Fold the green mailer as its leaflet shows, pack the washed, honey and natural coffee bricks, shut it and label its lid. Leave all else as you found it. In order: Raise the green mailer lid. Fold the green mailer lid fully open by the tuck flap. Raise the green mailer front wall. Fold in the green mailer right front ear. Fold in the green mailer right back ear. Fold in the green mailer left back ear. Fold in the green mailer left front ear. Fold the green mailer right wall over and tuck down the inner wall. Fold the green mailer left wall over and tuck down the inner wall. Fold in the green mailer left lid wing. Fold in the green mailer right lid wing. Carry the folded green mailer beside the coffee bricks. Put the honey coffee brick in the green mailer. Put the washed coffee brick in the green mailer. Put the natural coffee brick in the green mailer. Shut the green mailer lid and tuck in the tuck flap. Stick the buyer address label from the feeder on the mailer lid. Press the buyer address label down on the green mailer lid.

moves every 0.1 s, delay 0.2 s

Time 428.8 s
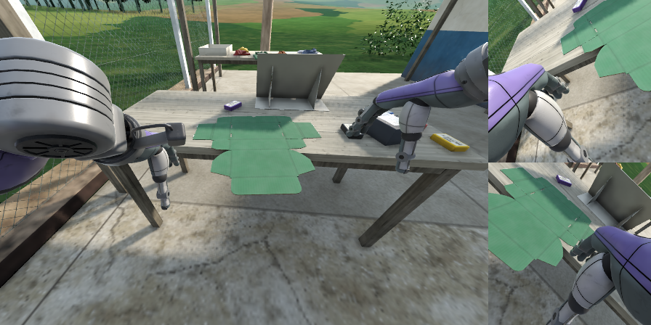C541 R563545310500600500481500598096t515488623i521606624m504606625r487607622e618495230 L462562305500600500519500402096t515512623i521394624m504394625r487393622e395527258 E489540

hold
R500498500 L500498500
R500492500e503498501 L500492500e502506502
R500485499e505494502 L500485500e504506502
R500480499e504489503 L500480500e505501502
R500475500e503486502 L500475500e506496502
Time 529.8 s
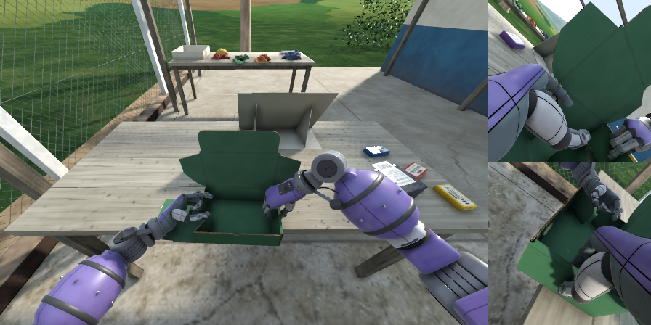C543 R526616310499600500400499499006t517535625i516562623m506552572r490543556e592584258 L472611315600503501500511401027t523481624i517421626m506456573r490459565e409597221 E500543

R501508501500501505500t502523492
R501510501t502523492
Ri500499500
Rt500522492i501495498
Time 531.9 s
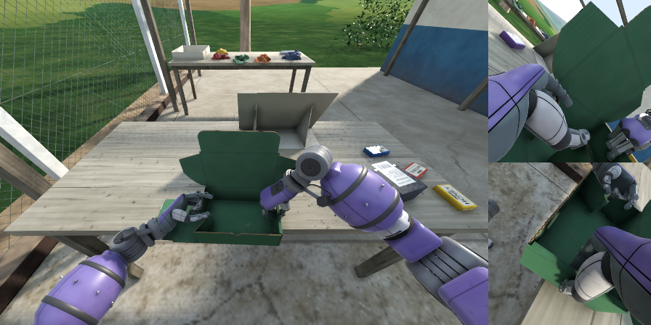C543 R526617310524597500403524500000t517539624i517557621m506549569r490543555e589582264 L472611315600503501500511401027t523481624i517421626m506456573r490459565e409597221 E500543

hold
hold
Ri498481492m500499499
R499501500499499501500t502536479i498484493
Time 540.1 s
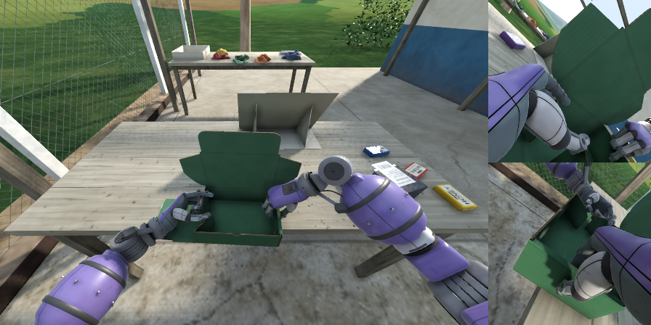C543 R525616310492600501400493499003t519536625i518554621m506554571r490543555e594584255 L473610315600503501501510401033t520485625i515417625m506457574r490459566e410597221 E500543

R501513500498500503500 Lt494500500i499505500m500500497r500500497
R501515500 L500506500t494504500i499501500m500500497r500500497
R501516500 Lt494507500i498498500m500500497
Lt494508501i498498500m500500497r500499498
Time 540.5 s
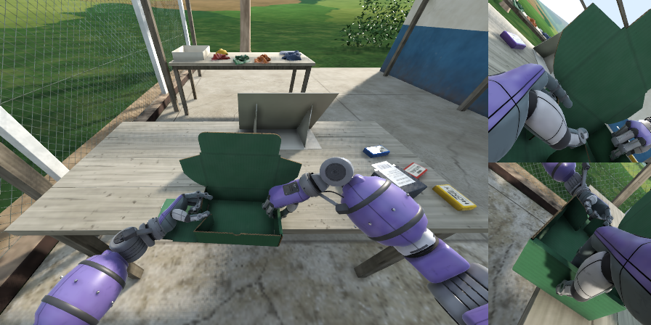C543 R525617311490599501401490499003t519535626i518553621m506554570r490543555e594585254 L472611315600503501500511401023t521478624i517423625m506456571r490459562e410597221 E500543

Lt494509501i498498500m500500499
Li498498500m500500501r500500501
Lt493509501m500500502r500501502
Lm500500502r500501503
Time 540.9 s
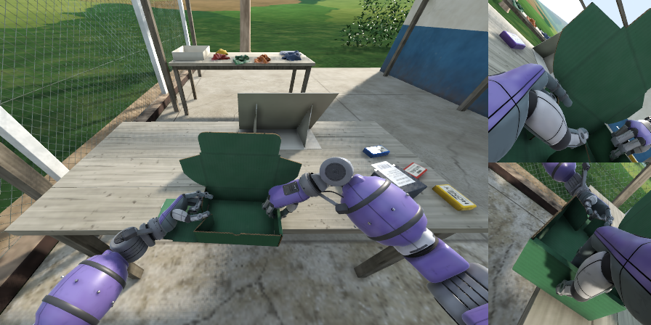C543 R525617311490599502401490499003t519535626i518553621m506554570r490543555e594585255 L472611315600503501500511401025t522478624i517421625m506456568r490458560e410597221 E500543

Lt493509501i498499500m500500502
Lt493509500m500500502r500500502
Li498499500
hold
Lm500500501
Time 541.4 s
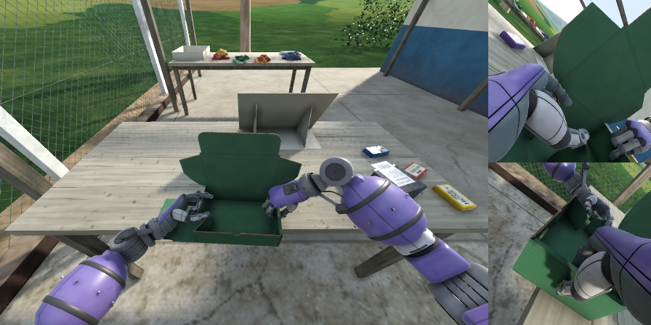C543 R525617311490599502401490499003t519535626i518553621m506554570r490543555e594585255 L472611315600503501500511401027t522480624i517419626m506457572r490459564e410597221 E500543

hold
Lr500500501
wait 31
R501516500
Rt501528489i501489495m500499500
Rt500503500i500499500m500500501
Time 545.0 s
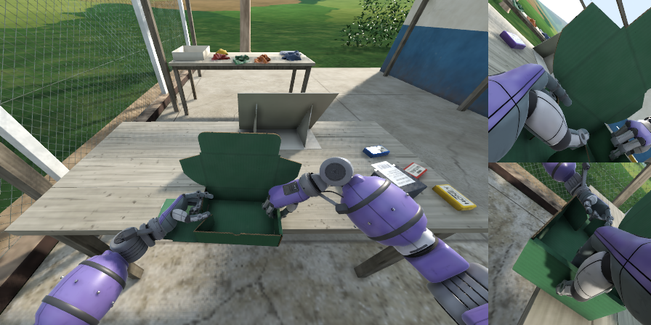C543 R525617311490599502401490499003t519535626i518553621m506554570r490543555e594585255 L472611315600503501500511401027t522480624i517419626m506457572r490459565e410597221 E500543

R501515500t500499500i500501500
R500514500498501502500t500499500i500501500
Rt500499499i500502500
R501510500i500503500
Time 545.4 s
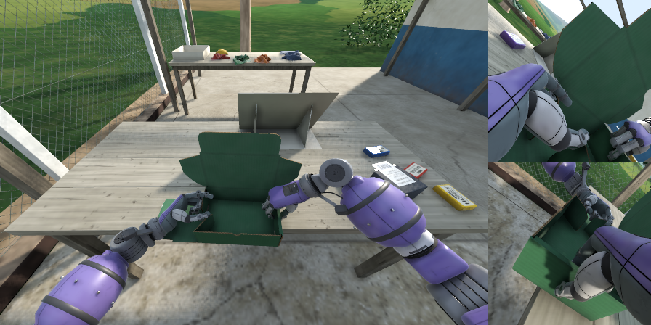C543 R525617311489599502401489499008t519532626i518554621m506554571r490543554e594585254 L472611315600503501500511401027t522480624i517419626m506457572r490459565e410597221 E500543

Rt499500499i500503501m500499500r500499502
R500510500i500501501
Rt499501499i500498500r500499503
Rt499502499i500496500
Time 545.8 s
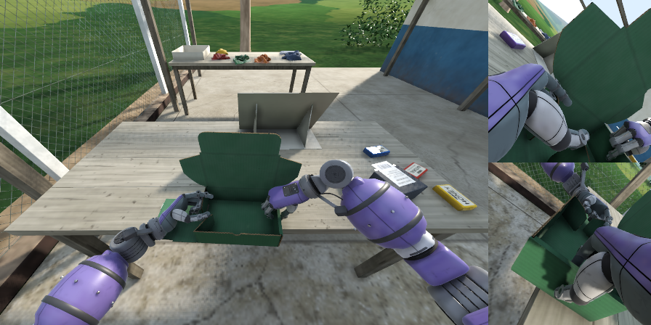C543 R525618311487599502401487499011t519529626i518557621m506554572r490543554e594586253 L472611315600503501500511401027t522480624i517419626m506457572r490459565e410597221 E500543

R501509499i500496499r500499504
Rt499503499
Rr500499505
R501507499t499503499i500499500
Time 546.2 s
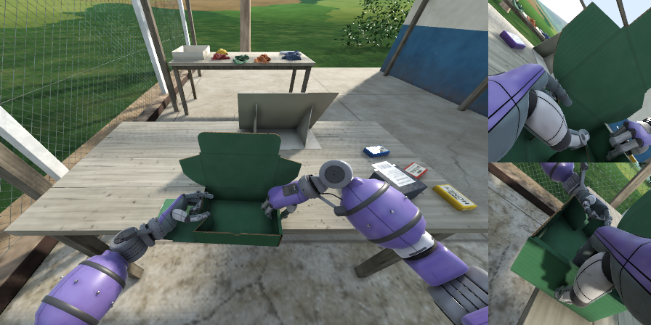C543 R524618311487599502401487500009t519529625i518554621m506553571r490543554e594586253 L472611315600503501500511401028t522480624i517419626m506457572r490459565e410597221 E500543

R502501499t499504499r500499505
R502498499r500500505
Rt500503500
R500501500i500498499
